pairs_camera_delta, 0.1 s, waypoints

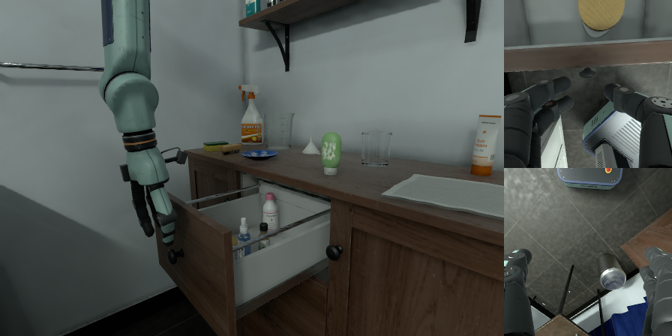R 60 -83 -74, 3 97 22, 13 -22 97, 152, tips 0 -92 177, 15 90 178, -15 90 178. L -193 130 582, 11 95 28, 61 16 -77, 44, tips 0 34 177, 15 -33 179, -15 -32 178. Camera 403, -3 -97 -22

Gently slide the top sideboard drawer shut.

R: position x=+0 y=+0 z=+0 | L: position x=+4 y=-2 z=+3 rotation rx=+0.1 ry=+0.0 rz=-0.1 grip=+1 thumb thumb_x=+0 thumb_y=+0 thumb_z=+0 index index_x=+0 index_y=+0 index_z=+0 middle middle_x=+0 middle_y=+0 middle_z=+0
